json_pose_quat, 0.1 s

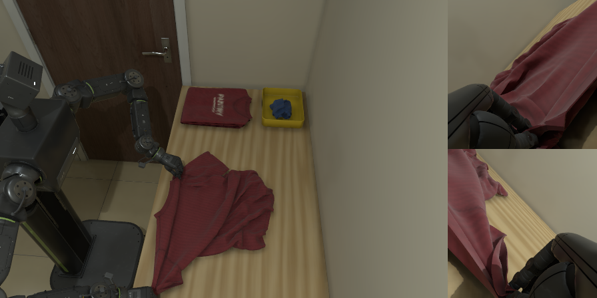R 464 -366 31, 30 8 -95, 92 24 31, 0, tips 14 29 103, 18 40 105, 3 35 104, -11 38 102, -23 39 92. L 468 156 31, 30 -8 -95, -91 25 -31, 0, tips 17 -39 103, 19 -48 107, 4 -36 102, -10 -38 102, -23 -40 92. Base. Camera 732 -730 1265, -5 65 -76, 100 8 1
{"right": {"position": [0.464, -0.366, 0.031], "rotation": [0.096, 0.605, 0.780, 0.125], "gripper": 0.000, "thumb": [0.014, 0.029, 0.103], "index": [0.018, 0.040, 0.105], "middle": [0.003, 0.035, 0.104], "ring": [-0.011, 0.038, 0.102], "little": [-0.023, 0.039, 0.092]}, "left": {"position": [0.468, 0.156, 0.031], "rotation": [0.097, -0.598, 0.786, -0.127], "gripper": 0.000, "thumb": [0.017, -0.039, 0.103], "index": [0.019, -0.048, 0.107], "middle": [0.004, -0.036, 0.102], "ring": [-0.010, -0.038, 0.102], "little": [-0.023, -0.040, 0.092]}, "base": [0.000, 0.000, 0.000]}

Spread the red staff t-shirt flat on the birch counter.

{"right": {"position": [0.466, -0.367, 0.030], "rotation": [0.095, 0.605, 0.780, 0.124], "thumb": [0.018, 0.064, 0.081], "index": [0.014, 0.016, 0.090], "middle": [0.005, 0.027, 0.098], "ring": [-0.011, 0.039, 0.102], "little": [-0.023, 0.040, 0.092]}, "left": {"position": [0.469, 0.157, 0.030], "rotation": [0.095, -0.598, 0.786, -0.125], "thumb": [0.020, -0.075, 0.076], "index": [0.014, -0.017, 0.091], "middle": [0.005, -0.031, 0.098]}}
